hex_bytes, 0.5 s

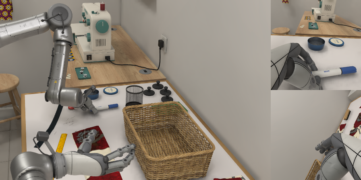R -45 556 801, 47 -5 88, 87 16 -46, 104, tips 9 -10 133, 25 112 135, 7 113 135, -11 113 131. L -157 811 1408, 55 78 30, 47 0 -88, 1, tips 18 -39 122, 19 -66 123, 7 -47 70, -11 -45 62. Camera 820, 2 45 89, 100 -4 0

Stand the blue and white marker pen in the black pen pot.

8008008008008008000008008008008008008008008008008008008009DE81C65B7D776C676FFF7F686182C7E87A78348007F37F47FF7EB7EC
